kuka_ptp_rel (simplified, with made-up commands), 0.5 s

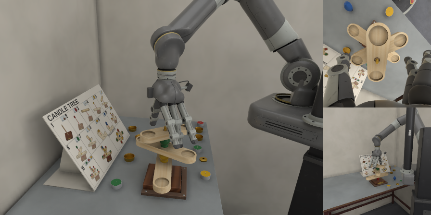R joints -16 35 55 110 -51 63 -94, 311 434 211, -1 0 -100, -96 27 1, 152, tips 0 -89 177, 30 122 159, 0 91 178, -30 120 160. Torso joints 784. Base. Camera -168 933 544, 66 -66 -34, -70 -71 3

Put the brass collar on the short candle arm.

PTP_REL {A1 3.72, A2 -3.62, A3 2.46, A4 3.90, A5 1.90, A6 -0.79, A7 -1.71}
GRIP(128.6)
SET_thumb({thumb_x 0.0, thumb_y 15.8, thumb_z 0.1})
SET_middle({middle_x 0.0, middle_y -19.0, middle_z -0.5})
